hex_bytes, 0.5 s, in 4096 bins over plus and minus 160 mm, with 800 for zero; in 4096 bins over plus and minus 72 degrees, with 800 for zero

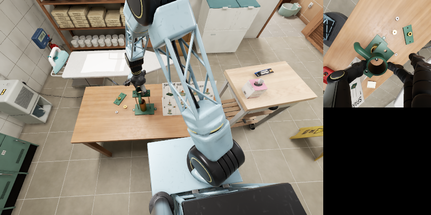R -158 788 590, -4 100 0, -66 -2 75, 50, tips 0 -38 175, 30 95 177, 0 35 177, -30 94 177. Base. Camera 1882, 0 87 49, 100 0 0

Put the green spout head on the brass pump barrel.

7FD7FB87D800800800C47800800800800800800800800800800800800800800800
